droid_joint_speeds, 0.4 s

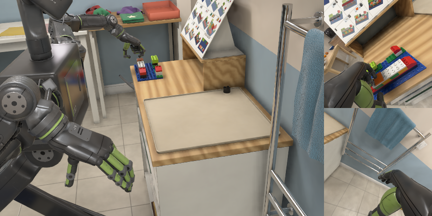R joints 117 114 -68 129 -79 98 -164, 240 -439 243, 0 0 -100, 100 0 0, 96, tips 15 -12 123, 21 106 124, 4 106 125, -13 107 122, -28 104 102. L joints 68 115 -87 68 134 -52 -52, 216 743 71, 0 0 -100, -99 -15 0, 24, tips 16 -20 107, 16 -74 110, 6 -43 74, -10 -40 66, -21 -39 59. Torso joints 300. Base. Camera 390 -976 679, -3 88 -47, 100 0 -6

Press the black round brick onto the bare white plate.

[0.00, 0.00, 0.00, 0.00, 0.00, 0.00, 0.00, 0.00, 0.000, 0.000, 0.000, 0.000, 0.000, 0.000, 0.000, 0.000, 0.000, 0.000, 0.000, 0.000, 0.000, 0.000, 0.000, -0.02, 0.01, 0.04, 0.00, -0.02, -0.03, 0.02, 0.72, 0.000, 0.004, -0.003, 0.001, -0.003, -0.003, 0.000, 0.000, 0.000, 0.000, 0.000, 0.000, 0.000, 0.000, 0.000, 0.000, 0.000, 0.000, 0.000]
